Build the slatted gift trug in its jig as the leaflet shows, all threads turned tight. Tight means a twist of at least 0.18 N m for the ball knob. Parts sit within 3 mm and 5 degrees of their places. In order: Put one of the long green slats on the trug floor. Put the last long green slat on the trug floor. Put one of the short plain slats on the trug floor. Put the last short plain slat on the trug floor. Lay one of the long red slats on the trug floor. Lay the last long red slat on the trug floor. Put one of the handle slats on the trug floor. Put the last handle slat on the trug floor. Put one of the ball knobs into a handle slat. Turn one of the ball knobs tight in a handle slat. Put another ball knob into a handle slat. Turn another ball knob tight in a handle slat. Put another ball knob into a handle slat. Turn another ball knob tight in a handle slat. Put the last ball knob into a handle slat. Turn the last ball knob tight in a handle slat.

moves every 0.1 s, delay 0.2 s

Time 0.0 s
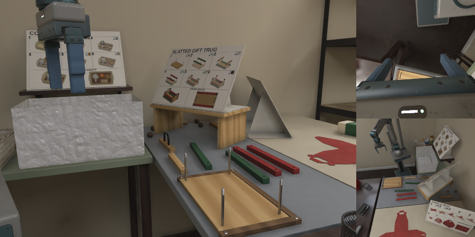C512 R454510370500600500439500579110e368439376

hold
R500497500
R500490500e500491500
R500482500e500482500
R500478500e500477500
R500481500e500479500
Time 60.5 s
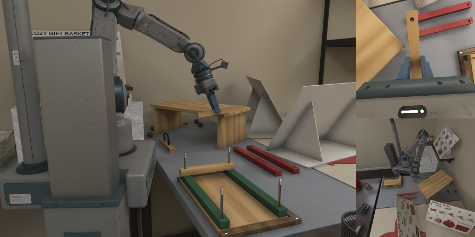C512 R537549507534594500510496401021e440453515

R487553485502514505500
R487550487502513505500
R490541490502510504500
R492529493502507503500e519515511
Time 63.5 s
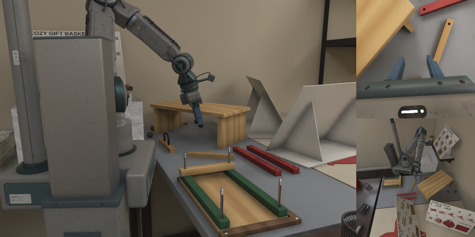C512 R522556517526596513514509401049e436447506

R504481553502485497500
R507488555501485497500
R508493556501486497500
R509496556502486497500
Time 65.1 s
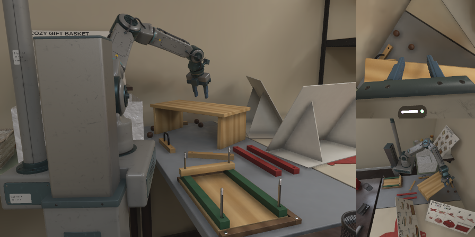C512 R532544606516589542584510447049e455470530

R498534545503485500500
R497536543503485500500
R494539540505486499500
R492537533506488498500
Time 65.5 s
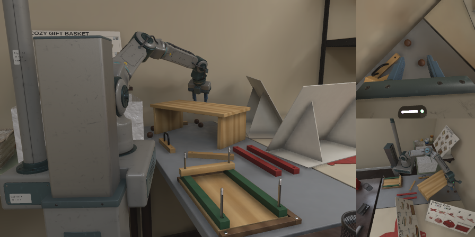C512 R532556626506588547594511467049e468487537

R492532525506490497500
R494522517505493498500
R498511508
hold
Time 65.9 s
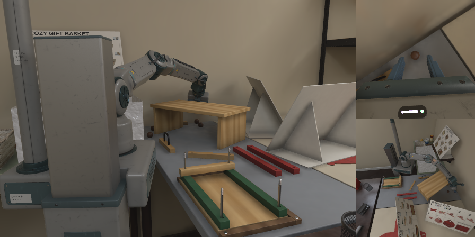C512 R530571640500585552598510484049e477504540

hold
R500500500
R502506501501501501512
R504515503502503504500
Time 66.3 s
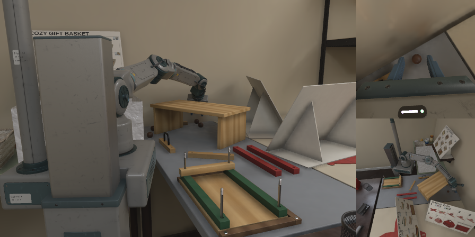C512 R529573642499584555599510487049e478507540

R506522505502503505500
R504524506501502504500
R501518505
R499509502
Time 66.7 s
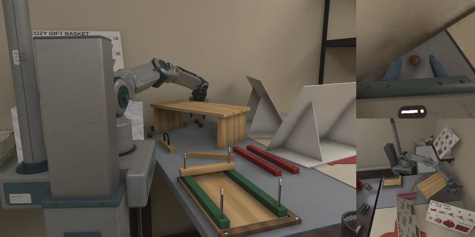C512 R530578643497583556598514485061e482512540

hold
R501499500501500500500
R500499500501500500460
R500500500500500500460
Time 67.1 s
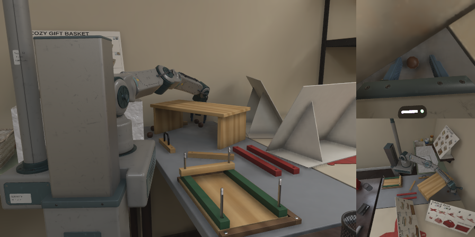C512 R531583644496582557597515484061e484517540

R500500500500500500460
R501501499500500500472
hold
hold
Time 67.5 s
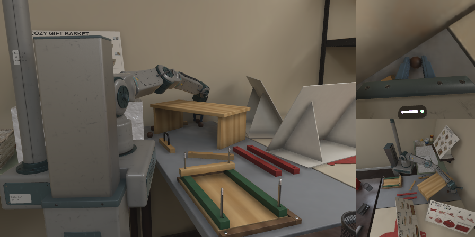C512 R531583644496582557597516484026e484517540

hold
hold
R509490490498505501500e493487501
R518478480497510501500e488470501
R523466472496514502500e485460498
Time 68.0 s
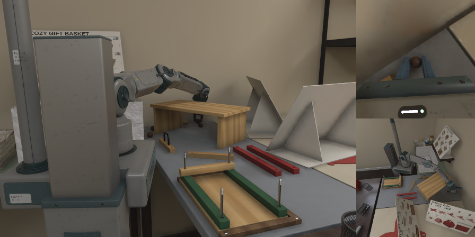C512 R531583644496582557597516484026e484517540

R524463467496515502500e487458496
R524463463497516502500e484457494
R523464461498517501500
R521465458498518499500
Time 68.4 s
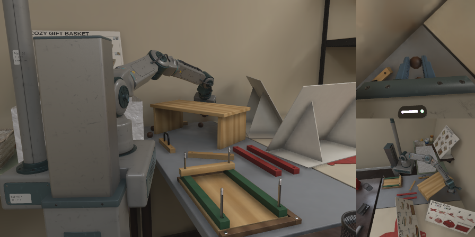C512 R540570632505584553592518464026e479502539

R520466456499518498500
R518468454500517498500
R517469453501517498500
R516471452501518498500e478470487
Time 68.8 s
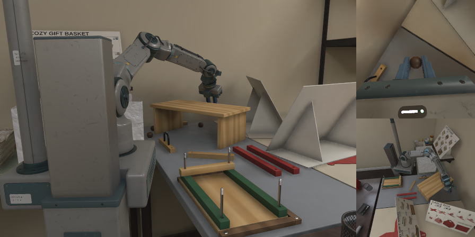C512 R549556614518585550580517442026e471485535

R515473451501518497500e478474488
R514476449501518497500
R513480447500518497500
R511486444500518498500
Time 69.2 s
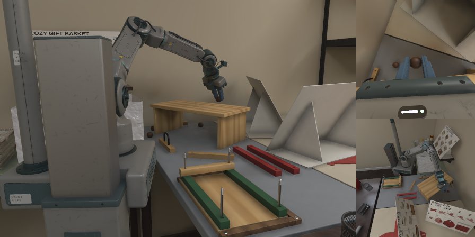C512 R555544594532583545564516425026e462471530

R508492443499517498500
R507495442499517498500
R507497442499517498500e483492494
R507498442499518498500e484495496
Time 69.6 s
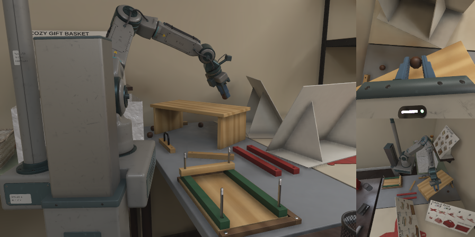C512 R558540571545582535544514411026e455462524

R506500441498518498500
R505500441498517498500
R505501441499517498500
R504504442499517498500
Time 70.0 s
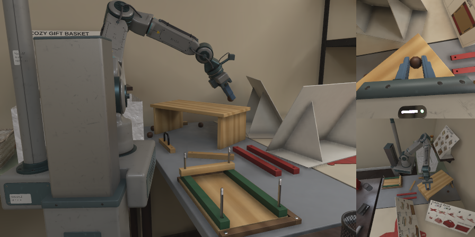C512 R561539547554581522521512403026e449458521

R502508442499518498500
R498516445499517499500
R494524448499517500500
R491531452499517501500
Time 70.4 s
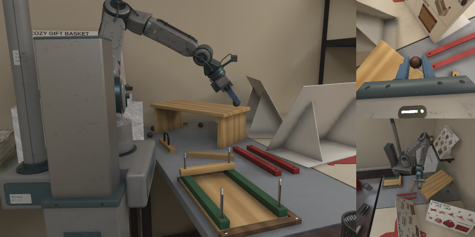C512 R561542523559580507497511401026e447457519

R489535455500517501500
R487538457500516501500e514507507
R486539457500516501500
R486540459499517502500
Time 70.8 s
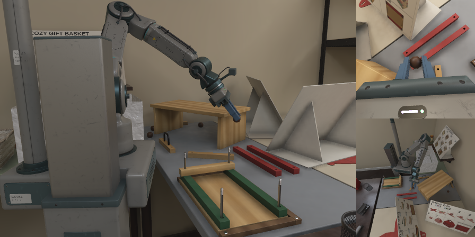C512 R557555503559581493473511404026e450459521

R487540460499517502500
R488539463499517502500e519533523
R488537465500516502500e518535523
R490531472500512502500e519526514
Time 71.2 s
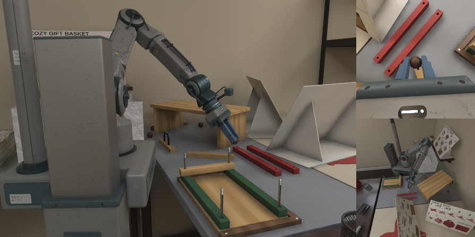C512 R551571486553582479451509413026e458465526

R493523479500509501500e518513505
R496512489e512504500
R498504497500502500500e505500499
Re501498499
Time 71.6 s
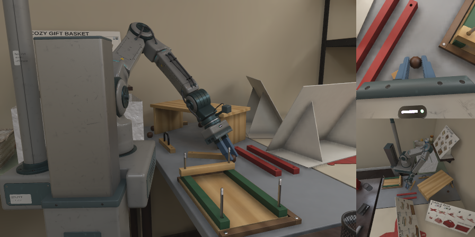C512 R548583476548583470437508423026e465476532

hold
hold
R501501500
R500502500
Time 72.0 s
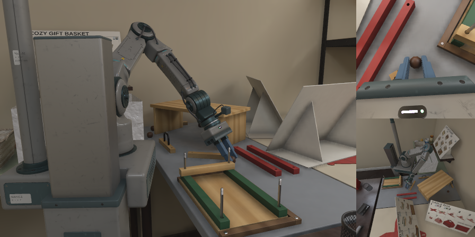C512 R548583476547583470437508423026e467476532

R500502500e503499499
Re502497498
hold
hold
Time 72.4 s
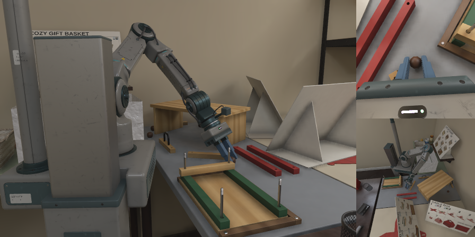C512 R548584476548583470437508423026e467476532

R500500500500500500518
hold
hold
hold
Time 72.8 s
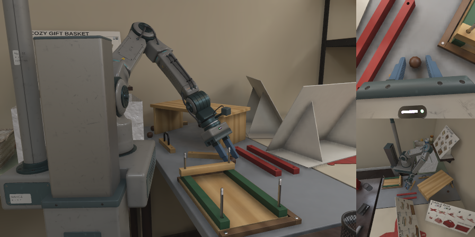C512 R548584476547583470437508423044e467476532

R500498501
R500488507500497500500
R500477514500493500526
R503466523500488499500
R508461531500484498500e481459470
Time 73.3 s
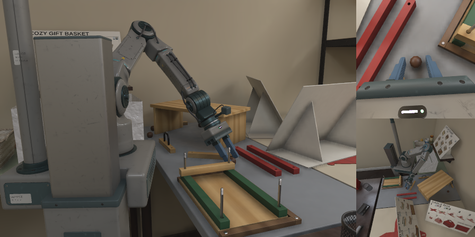C512 R548582477548583470438508422044e467473530

R513459537501481497500e482463469
R516459540502480497500e485468470
R518460542503479497500e488473472
R518461544503479496500
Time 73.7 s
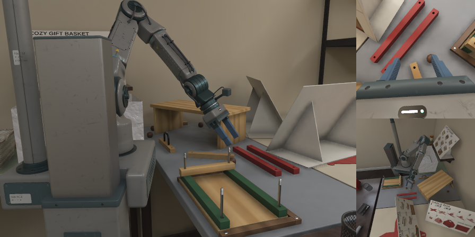C512 R551567489555581482456510411070e460456518

R516463547503478496500
R513466550502477497500
R509474554500475499500
R504482558499474500500
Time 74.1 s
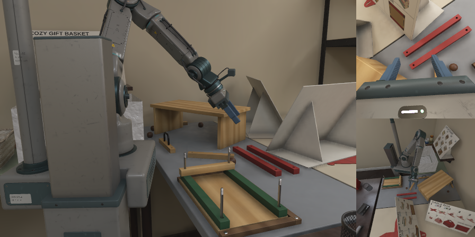C512 R558551507561579503486515402070e456447507

R499489561498473500500
R497493561497473500500
R497496561497472501500
R496498561497472501500e512511513
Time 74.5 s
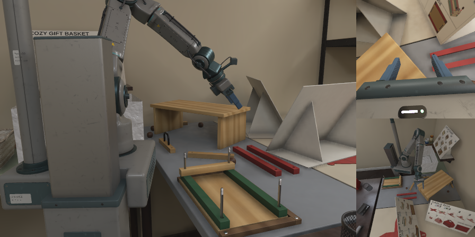C512 R560543530557578524522514403070e456445505

R496499560498472501500e514514515
R495500560498473501500
R494502560497473502500
R494504559497472502500
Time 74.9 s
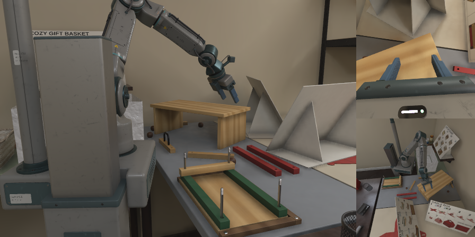C512 R559541555543580541558510419070e460450511

R494508558498472502500
R494511557498472502500
R491518555497471502500
R489523553496471502500
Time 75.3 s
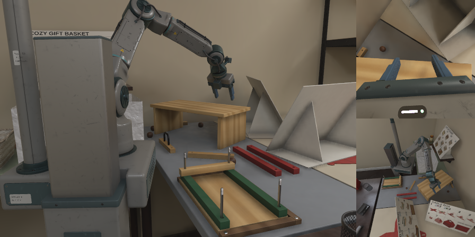C512 R557542579523583551584509447070e469459518

R487528548496471501500e528547522
R486531543496471500500
R485532537496473499500
R485531533497475498500
